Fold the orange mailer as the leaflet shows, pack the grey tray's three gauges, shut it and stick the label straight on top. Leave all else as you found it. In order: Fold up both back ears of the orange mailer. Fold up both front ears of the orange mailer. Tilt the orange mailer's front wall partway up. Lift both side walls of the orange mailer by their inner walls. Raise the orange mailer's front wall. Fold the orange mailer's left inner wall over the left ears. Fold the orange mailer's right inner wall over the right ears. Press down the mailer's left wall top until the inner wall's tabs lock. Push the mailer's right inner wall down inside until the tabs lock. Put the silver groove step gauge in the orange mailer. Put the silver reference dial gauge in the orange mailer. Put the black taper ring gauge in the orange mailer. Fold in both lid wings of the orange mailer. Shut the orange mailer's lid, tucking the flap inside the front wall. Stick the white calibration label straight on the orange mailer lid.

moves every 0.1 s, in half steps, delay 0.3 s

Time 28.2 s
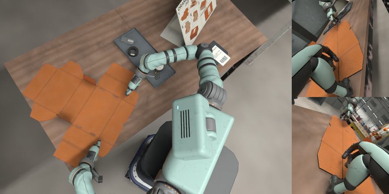C569 R516793368486598484435479427030t513510591i513568592m505537562e606750411 L477793290505598520477521405029t513490591i513432592m505463563e497769195

R499482494478500519500t501501500 L505482505529500492500
R501474496475500522500 L504474501531498494500
R501468492480500517500t502504499 L506468501523500495500t502496499
R496466484498500502500t503505498e489484510 L510464511502500500500
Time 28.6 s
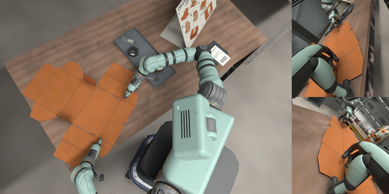C569 R515793365482596480436473428032t512508591i513568592m505537562e605753410 L478793293507596527477528407032t512492591i513432592m505463563e498772197

R491464477512500488500t503506498e463456525 L511464521482500504500t503494498
R486470476520502481500t504507498 L512472525473500506500
R488480473523502479500t504507498 L514482524471500506500t503493498
R488488473525500476500t503507498 L516486526469500506500t503493498e439466543
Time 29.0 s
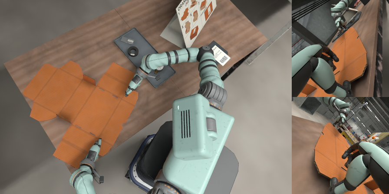C569 R514786364476594474438465430033t511507592i513568592m505537562e609754409 L479786294508594534477535409033t511493592i513432592m505463563e501773195

R488492473525502476500 L516492526467498507500
R486494472523502479500t503505498 L516496526467498507500
R486498470523502479500 L516498528469500506500
R485500468523502479500t503503499 L519498532471500506500t504496499
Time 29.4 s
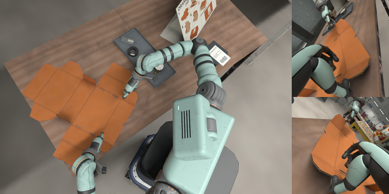C569 R513782361493600493434490425029t512511590i513568592m505537562e597743414 L480782297502599510476510404030t512490590i513432592m505463563e486763201

R483500466518500483500 L519500534476498503500t504497499
R485500468503500495500t504501500 L517500532494498501500
R488500473489502510500t503500500 L516500526514500496500t504500500
R493500481478502519500t502498501 L512498516527500492500
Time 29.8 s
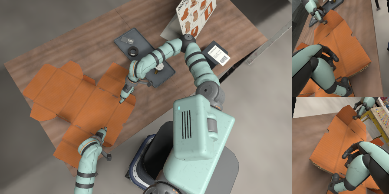C569 R510779356510599511434515426026t513514590i513568592m505537562e580737413 L483779302496599486476485404027t512487590i513432592m505463563e474753215

R500490488475500524500t500497501 L509488509535500491500t501502501
R505490491473500524500t499497501 L508490503537500493500t500502501e544554466
R503494492473500524500t498498500 L506494501535500493500t499503501e548558469
R499498494473500524500t498498500 L505498503533500491500
